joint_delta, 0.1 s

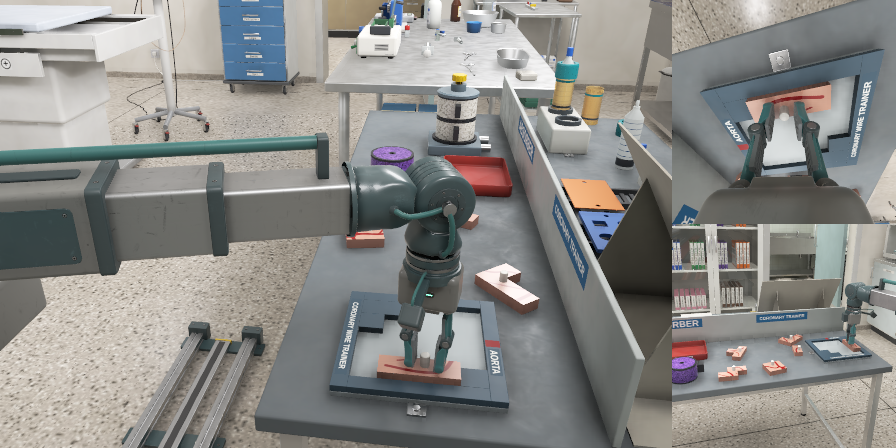R joints -17 90 92 115 0 -90 118, 688 195 44, 0 0 -100, -98 19 0, 25. Torso joints 585. Base. Camera 666 -429 537, -13 89 -44, 99 15 -1

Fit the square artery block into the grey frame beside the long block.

R500503500500500497500500 B500500500
